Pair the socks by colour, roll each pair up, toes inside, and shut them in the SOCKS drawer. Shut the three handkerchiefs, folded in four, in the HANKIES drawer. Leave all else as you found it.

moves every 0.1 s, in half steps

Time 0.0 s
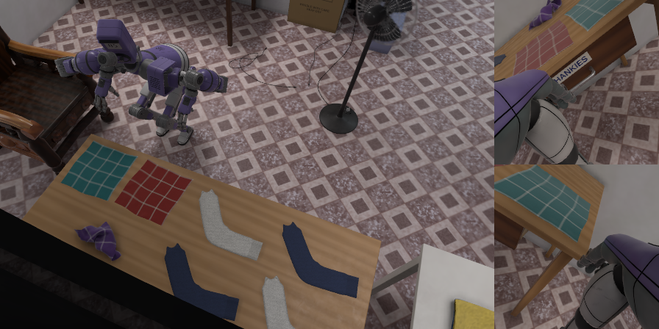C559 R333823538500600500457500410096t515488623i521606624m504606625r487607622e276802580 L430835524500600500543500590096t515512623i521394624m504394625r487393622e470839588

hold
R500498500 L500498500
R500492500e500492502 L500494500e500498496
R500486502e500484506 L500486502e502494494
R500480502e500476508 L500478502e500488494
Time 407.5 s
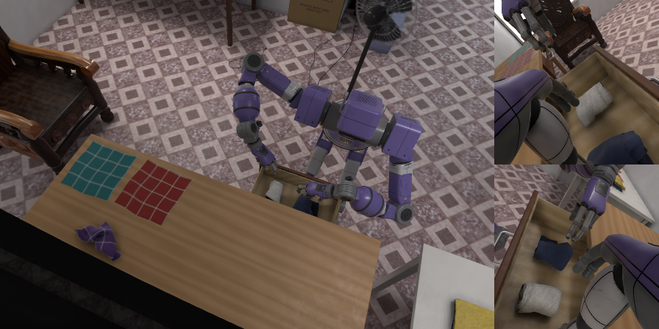C559 R531822445500600500576500435075t515502624i524592625m506592625r490540566e514750527 L583837415487599506590514458085t515503624i524403625m507403625r490460566e674829392

L533446462499494494500
L539456457498490492500
L546460447497488490500
L553466439496490491500
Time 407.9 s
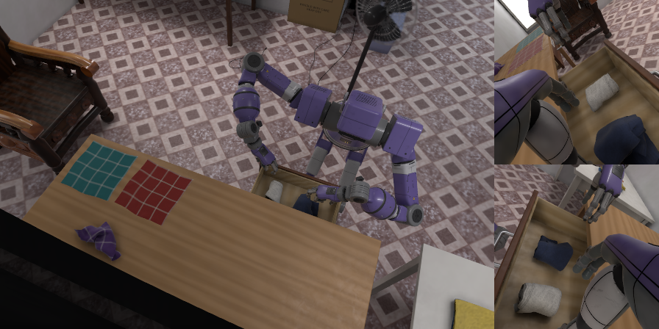C559 R531822445500600500576500435075t515502624i524592625m506592625r490540566e514750527 L592828405493600503593508465085t515503624i524403625m507403625r490460566e679821386

L557472433497490493500
L558480432498490492500
L556486436498490492500
L547492444497492495500
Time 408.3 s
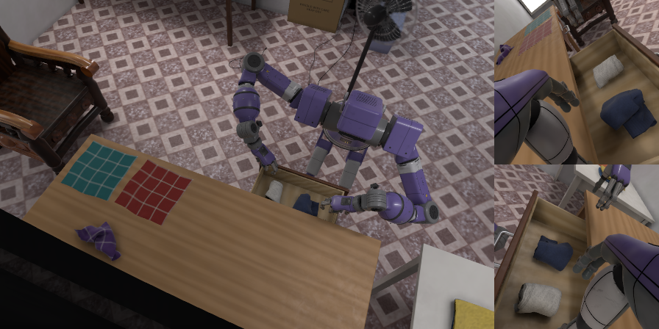C559 R531822445500600500576500435075t515502624i524592625m506592625r490540566e514750527 L605824390498600501596502472085t515503624i524403625m507403625r490460566e691813384

L534496459497496495500
L517500481
L505500493499498498500
hold
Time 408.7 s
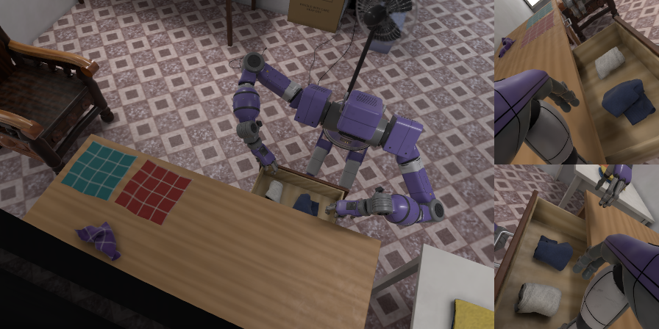C559 R531822445500600500576500435075t515502624i524592625m506592625r490540566e514750527 L608823386500600500596500474085t515503624i524403625m507403625r490460566e695811385

L500500500
R502500499t500503500i499497500m500497500 L502500499
R515502490498496496500t500504500i499498500m500498500 L513500494
R531504481495492494500t500507500i500497500m500497500r500500498 L524498486
R548508470493488490500t500502500i500499500m500499500r500500501 L538496477
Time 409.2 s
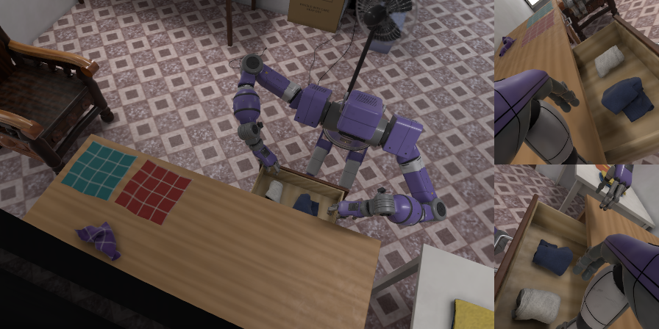C559 R534823443503600498578497437069t515506624i523590625m506589625r490540565e512752526 L611823385500600500597500474085t515503624i524403625m507403625r490460566e698810385

R561514464492484488500t500499500i500499500r500500501 L551494471
R568522461490482485500 L556494469
R573528458490480483500 L559494470
R571534459490480483500 L557494471
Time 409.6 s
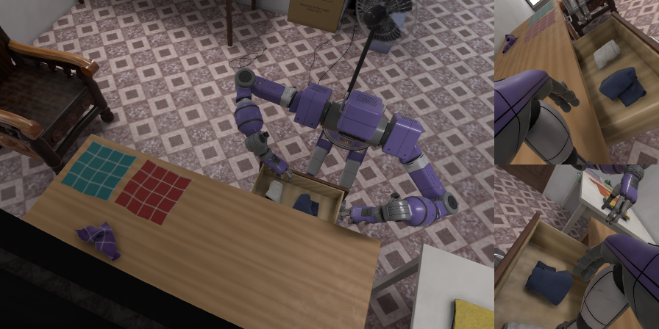C559 R550827434514599493585484449068t515505624i524589625m506589625r490540566e505768517 L623822378499600500597501474085t515503624i524403625m507403625r490460566e709805390

R569538463487480482500 L555494471
R566546466489486481500 L551494473
R565556469491492480500 L552494475
R561568471490496478500 L549496477
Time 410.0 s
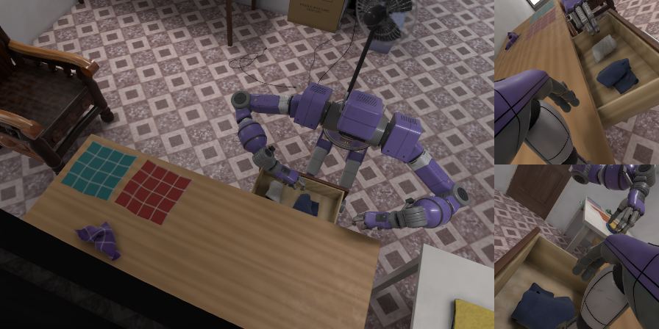C559 R565837426530595487586468461068t515505624i524589625m506589625r490540566e504791507 L635820372499600500596501474085t515503624i524403625m507403625r490460566e718799395

R554574474489498481500e518576473 L543496479
R543580479491498482500e521570479 L529496486
R531582485494498487500 L514498493
R520580491497500493500 L505500497
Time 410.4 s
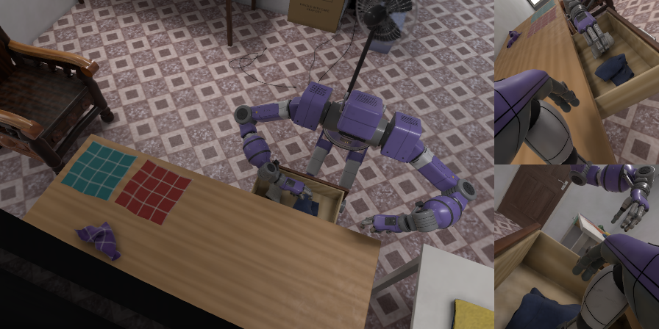C559 R575854421542589482582454465068t515505624i524589625m506589625r490540566e509807502 L641820369499600500596501474085t515503624i524403625m507403625r490460566e722795398

R514576493
R507560497498500501500
R503544501
R501522502
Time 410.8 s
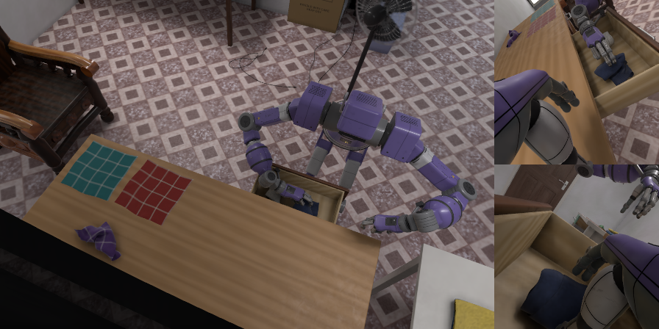C559 R577868420544588481581453465068t515505624i524589625m506589625r490540566e513815501 L642820369500600500596500474085t515503624i524403625m507403625r490460566e722795398

R500506500
hold
hold
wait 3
R500502500t500503500i500497500m500497500
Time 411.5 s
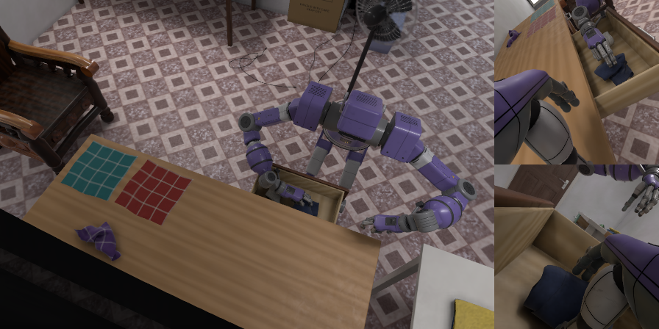C559 R577869420543588481581453465068t515505624i524589625m506589625r490540566e513815500 L642820369500600500596500474085t515503624i524403625m507403625r490460566e722795398

Rt500509500i500492500m500492500
R502502499t500512500i500488500m500488500
R502502499t500512500i500488500m500488500
R502502499t500510500i500488500m500488500
